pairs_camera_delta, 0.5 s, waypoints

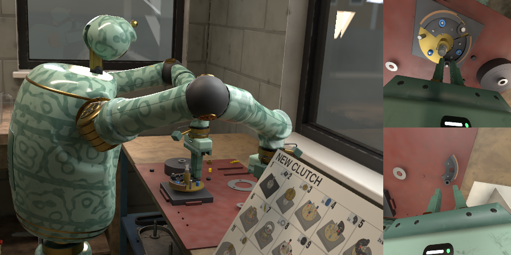R 198 200 1249, -5 97 24, 65 22 -73, 28. L 14 144 1498, -5 97 24, -42 -24 88, 15. Base. Camera 571, 5 -97 -24

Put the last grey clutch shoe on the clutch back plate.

R: position x=-2 y=+48 z=+12 rotation rx=+0.2 ry=+0.2 rz=-0.2 | L: position x=+1 y=-5 z=-1 rotation rx=+0.0 ry=-0.5 rz=+0.0 grip=+15 | base forward=+0 left=+0 turn_left=+0.1
